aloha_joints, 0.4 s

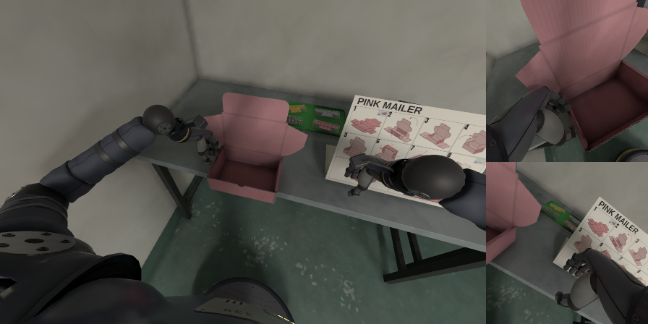R joints 72 61 -79 130 47 -73 74, 482 -191 142, 0 10 -99, 100 0 0, 46, tips 14 16 124, 21 77 125, 3 78 125, -12 78 122, -27 80 109. L joints 26 56 -26 117 61 -74 44, 486 239 106, -16 -33 -93, -99 4 16, 32, tips 15 -25 123, 21 -71 125, 4 -73 125, -13 -72 122, -28 -74 109. Torso joints 660. Base. Head 16 51. Camera 123 22 585, 60 18 -78, 28 -96 0
[0.460, 0.983, -0.459, 2.049, 1.058, -1.291, 0.774, 0.33, 0.015, -0.025, 0.123, 0.021, -0.071, 0.125, 0.004, -0.073, 0.125, -0.013, -0.072, 0.122, -0.028, -0.074, 0.109, 1.250, 1.068, -1.376, 2.261, 0.815, -1.282, 1.289, 0.48, 0.014, 0.016, 0.124, 0.021, 0.077, 0.125, 0.003, 0.078, 0.125, -0.012, 0.078, 0.122, -0.027, 0.080, 0.109, 0.660, 0.000, 0.000, 0.000, 0.287, 0.889]

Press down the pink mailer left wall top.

[0.439, 0.960, -0.492, 2.021, 0.999, -1.270, 0.770, 0.23, 0.015, -0.033, 0.122, 0.021, -0.065, 0.124, 0.004, -0.069, 0.125, -0.013, -0.071, 0.122, -0.028, -0.072, 0.109, 1.251, 1.062, -1.376, 2.255, 0.816, -1.283, 1.287, 0.48, 0.015, 0.016, 0.124, 0.021, 0.077, 0.125, 0.004, 0.077, 0.125, -0.012, 0.078, 0.122, -0.027, 0.081, 0.109, 0.660, 0.000, 0.000, 0.000, 0.286, 0.889]
